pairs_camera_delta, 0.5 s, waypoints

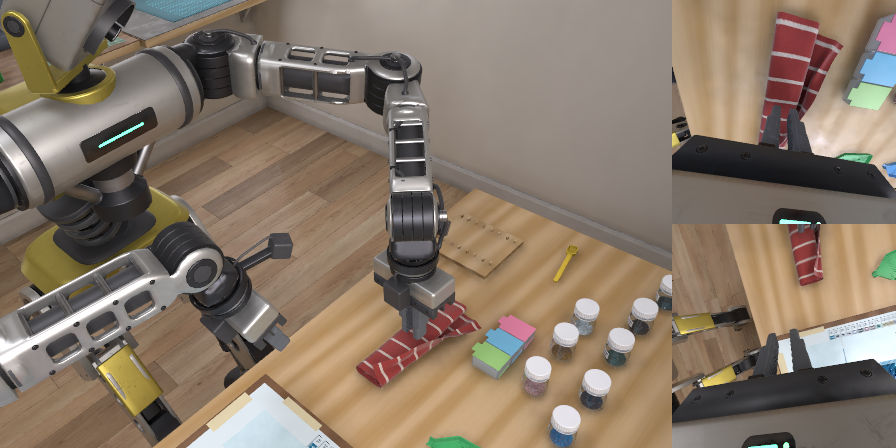R -83 148 790, 36 54 76, 67 42 -61, 18. L 116 152 888, 9 78 62, 67 41 -61, 11. Base. Camera 727, -9 -77 -63

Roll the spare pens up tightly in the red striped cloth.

R: position x=+0 y=+0 z=+0 | L: position x=-9 y=+8 z=+22 rotation rx=+0.2 ry=-0.1 rz=+0.1 | base forward=+0 left=+0 turn_left=+0.0
